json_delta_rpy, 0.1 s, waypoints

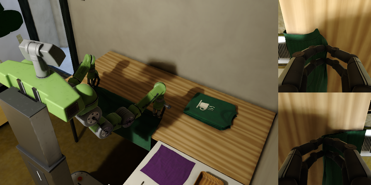R 618 -314 79, 5 0 -100, -100 0 -5, 0, tips 18 -9 145, 18 6 143, -18 8 144, -18 -8 144. L 616 304 79, 5 0 -100, 100 0 5, 0, tips 18 9 144, 18 -7 143, -18 -8 144, -18 9 144. Base. Camera -478 -900 1305, 63 44 -64, 57 -82 0

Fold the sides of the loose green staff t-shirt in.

{"right": {"position": {"x": -0.9, "y": 0.0, "z": -0.1}, "rotation": {"roll": 0.2, "pitch": -0.8, "yaw": -0.2}, "thumb": {"thumb_x": 0.0, "thumb_y": 29.8, "thumb_z": -19.6}, "index": {"index_x": 0.0, "index_y": -37.9, "index_z": -29.9}, "middle": {"middle_x": 0.0, "middle_y": -40.4, "middle_z": -32.0}, "ring": {"ring_x": 0.0, "ring_y": 40.5, "ring_z": -31.1}}, "left": {"position": {"x": -0.3, "y": 0.7, "z": 0.8}, "rotation": {"roll": -0.1, "pitch": -0.5, "yaw": -0.1}, "thumb": {"thumb_x": 0.1, "thumb_y": -28.5, "thumb_z": -18.8}, "index": {"index_x": 0.0, "index_y": 38.7, "index_z": -29.9}, "middle": {"middle_x": 0.0, "middle_y": 39.9, "middle_z": -31.3}, "ring": {"ring_x": 0.0, "ring_y": -39.7, "ring_z": -30.3}}, "base": {"forward": 5.8, "left": 0.0, "turn_left": 0.0}}
